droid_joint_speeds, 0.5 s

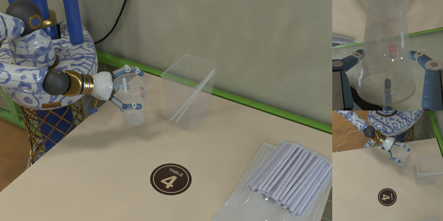R joints -131 -81 -110 139 -21 11 -141, 294 302 159, -19 91 -37, -88 1 47, 100, tips 0 -63 146, 49 29 146, -46 26 146. Torso joints 516. Camera 1268 152 863, -75 20 -63, 25 97 0

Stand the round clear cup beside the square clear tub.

[-0.55, -0.03, -0.01, 0.02, -0.09, 0.00, 0.06, 0.40, 0.000, 0.000, 0.000, 0.000, 0.000, 0.000, 0.000, 0.000, 0.000, 0.000]
